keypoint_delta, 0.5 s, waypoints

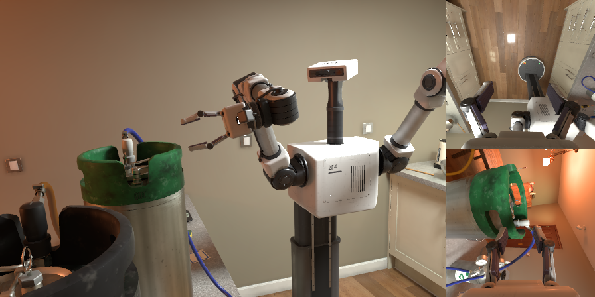R -80 116 784, -97 21 -9, -22 -97 12, 50. L 795 113 932, 0 100 0, -97 0 -25, 96. Camera 1680, -1 19 98, 100 6 0

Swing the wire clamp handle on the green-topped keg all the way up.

R500543501486472510506468490 L500500499
